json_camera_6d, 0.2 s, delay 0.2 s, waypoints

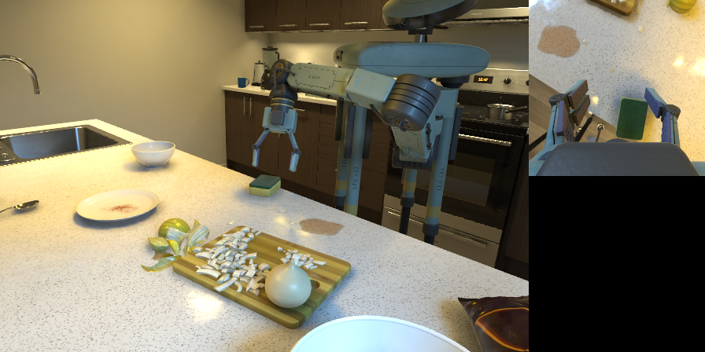R 26 -31 1023, -14 99 -5, -97 -13 21, 89. Camera 411, 1 -94 -33
{"arm": {"position": [0.026, -0.031, 1.023], "rotation": [-0.204, -0.077, -0.976, -0.969, -0.125, 0.213], "gripper": 0.089}}

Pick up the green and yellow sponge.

{"arm": {"position": [0.022, -0.055, 1.110], "rotation": [-0.305, -0.138, -0.942, -0.937, -0.133, 0.323], "gripper": 0.089}}
